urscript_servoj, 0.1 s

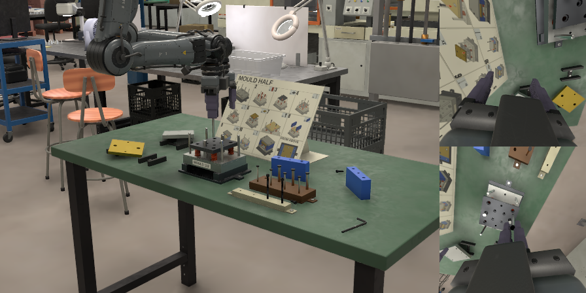R joints -16 12 -38 113 -3 -93 61, 252 -66 209, 0 0 -100, -31 -95 0, 11. L joints -17 2 1 104 -54 -87 -17, 300 200 170, 0 0 -100, -94 -34 1, 80. Torso joints 766. Base. Camera 116 -1790 622, 9 95 -29, 100 -9 -2
servoj([-0.2715, 0.2096, -0.6551, 1.9668, -0.0593, -1.6265, 1.0614]) # right
rq_move(226) # right
servoj([-0.2899, 0.0412, 0.0152, 1.8214, -0.9414, -1.5121, -0.2880]) # left
rq_move(37) # left
set_torso([0.766])
set_base([0.000, 0.000, 0.0000])

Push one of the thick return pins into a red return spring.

servoj([-0.2700, 0.2096, -0.6556, 1.9354, -0.0578, -1.5952, 1.0606]) # right
rq_move(237) # right
set_base([0.000, 0.000, 0.0001])
